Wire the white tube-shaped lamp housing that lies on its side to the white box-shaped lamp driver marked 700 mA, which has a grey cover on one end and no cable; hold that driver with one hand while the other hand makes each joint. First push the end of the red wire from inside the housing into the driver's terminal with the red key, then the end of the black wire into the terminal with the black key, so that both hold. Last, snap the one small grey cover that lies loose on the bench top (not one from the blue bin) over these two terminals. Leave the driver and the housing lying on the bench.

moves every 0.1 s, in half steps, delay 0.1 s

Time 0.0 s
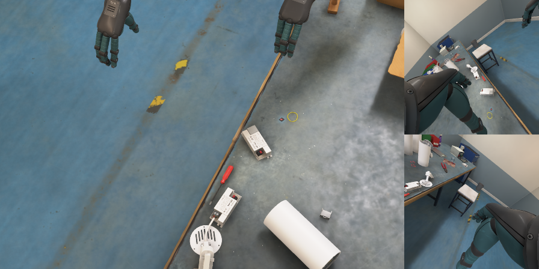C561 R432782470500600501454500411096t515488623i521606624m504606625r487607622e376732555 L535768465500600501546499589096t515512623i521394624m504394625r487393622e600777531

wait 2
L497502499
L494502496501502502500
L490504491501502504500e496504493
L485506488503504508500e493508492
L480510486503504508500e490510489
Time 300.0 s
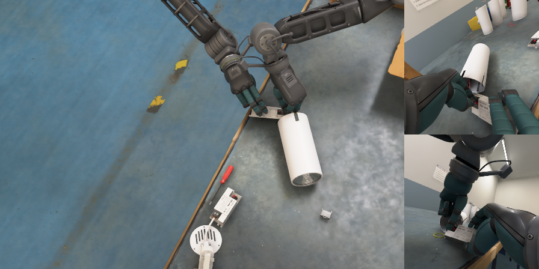C561 R519833453548563439500431428034t515522624i522571625m506571625r490543556e440774552 L536833450497600493434503575000t511454622i517449626m506455563r490457556e605769500

L508502497
L508502497
hold
hold
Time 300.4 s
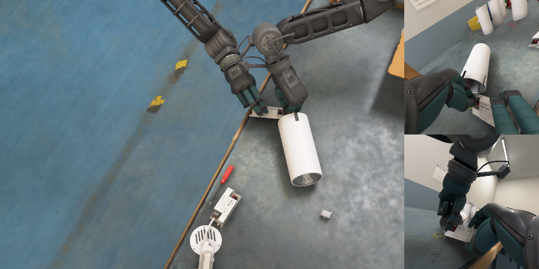C561 R520833453548563439500431428034t515522624i523571625m506571625r490543556e440774552 L537833449496600494434502575000t511455623i517450625m506455563r490457556e606768500

hold
L506500500t506490497i503514495
L510500499t506493498i502511496
Lt504495499i499508497
hold
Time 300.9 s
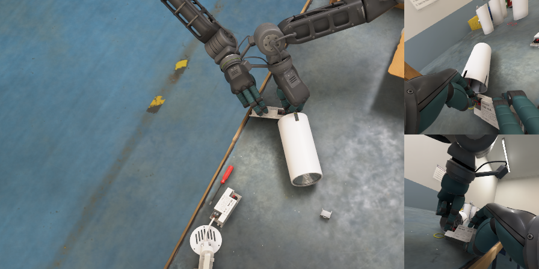C561 R519833453548563439500431428034t515522624i523571625m506571625r490543556e440774552 L538833449497600494434503575000t513453623i523453625m506455563r490457556e607767500

Lt505497500i499506498m500500501
Lt507498500i501504498m500500502r500500502
Lt507497500m500501503r500501503
Lm500501503
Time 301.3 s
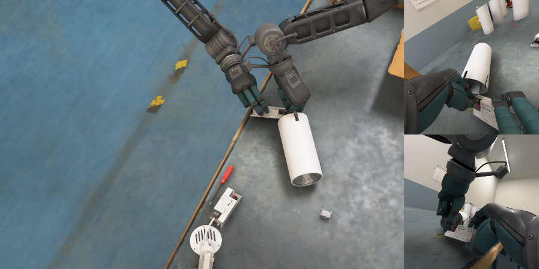C561 R520833453549563440500431428034t515522624i523571625m506571625r490543556e440774552 L538833449496600494434502575000t509455623i518452624m506455564r490457556e607767500

Lm500501503r500501502
L502500499i500503499
L506500500r500500501
L509502501
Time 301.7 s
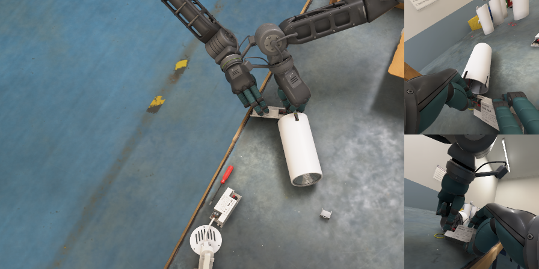C561 R520833453549563440500431428034t515522624i523571625m506571625r490543556e440774552 L538833449496600494434502575000t509456623i518453624m506456567r490459559e608767500

L511502501
L508502499m500500501
L506500500
hold
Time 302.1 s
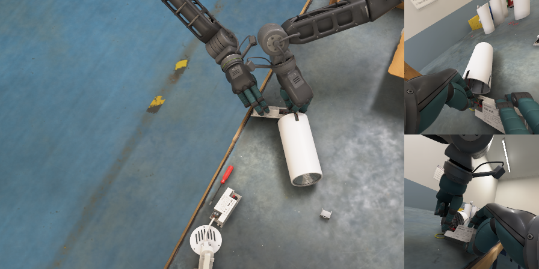C561 R520833453549563440500431428034t515522624i523571625m506571625r490543556e440774552 L540833449496600494434502575000t509456623i518453624m506456568r490458560e609767500

hold
hold
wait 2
L502500499
hold
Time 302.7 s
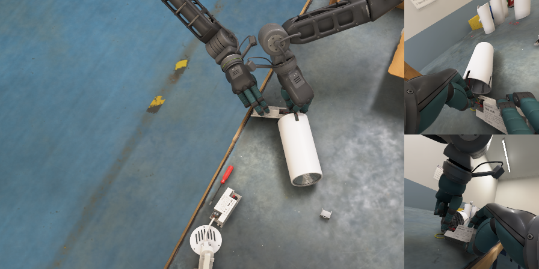C561 R520833453549563440500431428034t515522624i523571625m506571625r490543556e440774552 L540833449496600494434502575000t509456624i518454624m506456568r490458560e609766500

L502500499
hold
hold
L506502498
L510502499
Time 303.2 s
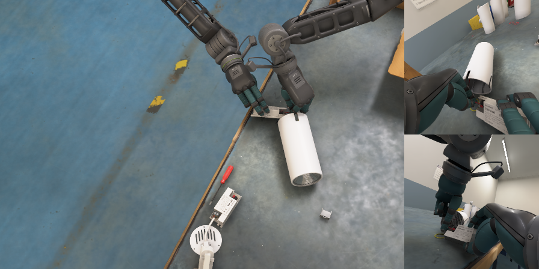C561 R520833453549563440500431428034t515522624i523571625m506571625r490543556e440774552 L540833449496600494434502575000t509456624i518454624m506456568r490458560e609766500

L512502498
L510502499
L506502500
hold
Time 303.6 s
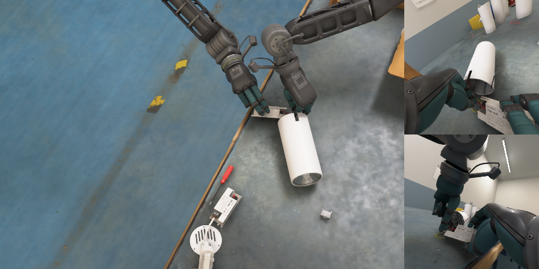C561 R520833453549563440500431428034t515522624i523571625m506571625r490543556e440774552 L543834449496600494434502575000t509456624i518454624m506456568r490458560e611766501

hold
L502500499
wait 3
L501498502493512498500
L499498503484526497500
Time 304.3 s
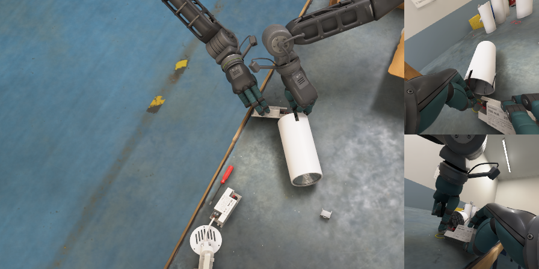C561 R520833453549563440500431428034t515522624i523571625m506571625r490543556e440774552 L543834449496600493434503575000t509456624i518454624m506456568r490458560e612765501

L498498507480534496500
L498498507478534497500
L498496507478534499500
L499498504478534499500
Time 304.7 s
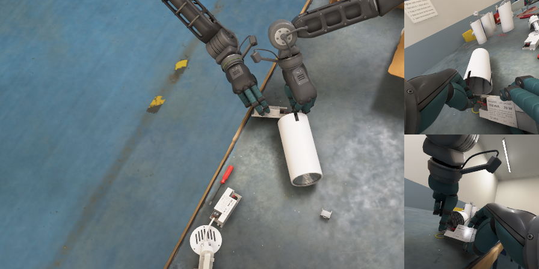C561 R520833453549563440500431428034t515522624i523571625m506571625r490543556e440774552 L542833449496598481453515587000t509456624i518454624m506456568r490458560e617762502

L501500504480534496500t506499500i499498500m500500501r500501502e528476503
L501502504480534496500t506505501i498491502m500500504r500501504
L501502504478534499500t506509501i497485502m500500506r500501505
L504504505478534499500t507509500i497482502r500501504
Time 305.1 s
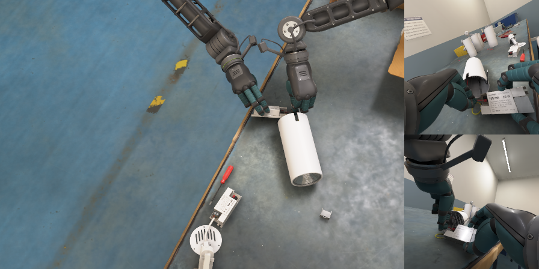C561 R520833453549563440500431428034t515522624i523571625m506571625r490543556e440774552 L542833449492595470471526592000t509458624i518454624m506457569r490459562e621759503

L504504505478534499500i498485500
L503502503480532498500t501503500i499490498r500500501
L501502502487522498500
Li500497499
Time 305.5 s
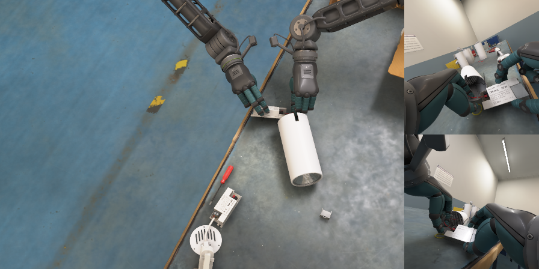C561 R520833453549563440500431428034t515522624i523571625m506571625r490543556e440774552 L542834450484590459495541591005t515467624i515436624m506456574r490460566e626755505

L496500501i500499500
L494498502i500501501
L492498503i500502501
L492498501i500503501
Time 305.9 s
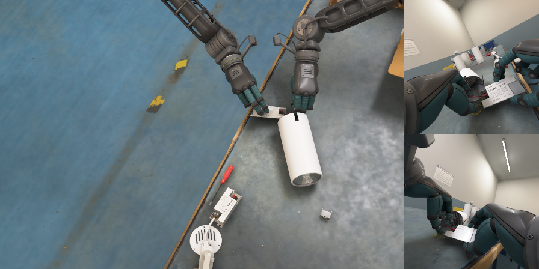C561 R520833453549563440500431428034t515522624i523571625m506571625r490543556e440774552 L542834450484589458497542591006t515467624i515435624m506456574r490460566e626755505

L494498500i500504501
hold
Li500503500
hold
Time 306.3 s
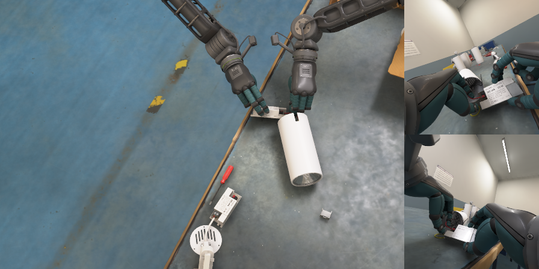C561 R520833453549563440500431428034t515522624i523571625m506571625r490543556e440774552 L541833450484589458497542591004t515467624i515438626m506456574r490460566e626756505

hold
hold
L496496501
L492494503
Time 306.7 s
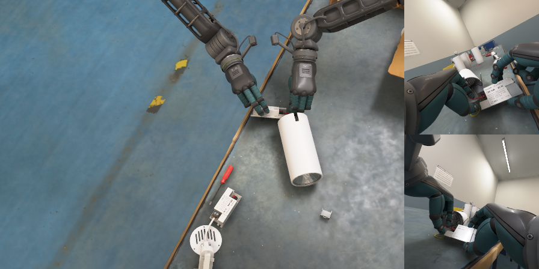C561 R520833453549563440500431428034t515522624i523571625m506571625r490543556e440774552 L540833450484589458497542591004t515467625i516439625m506456574r490460566e626756505

hold
L496498501
L500498500
Lt500495500i500505500
